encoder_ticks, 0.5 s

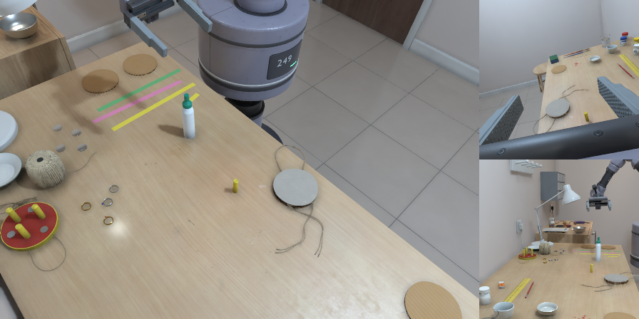R joints 105 33 116 33 104 0, 175 -382 314, 96 7 -27, 5 -100 -6, 110. Torso joints 118. Camera 716 -764 731, -43 46 -78, 68 73 6
3241,2423,3365,2429,3226,2053,110,118

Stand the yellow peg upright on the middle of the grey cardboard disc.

3196,2404,3422,2541,3082,2112,88,118
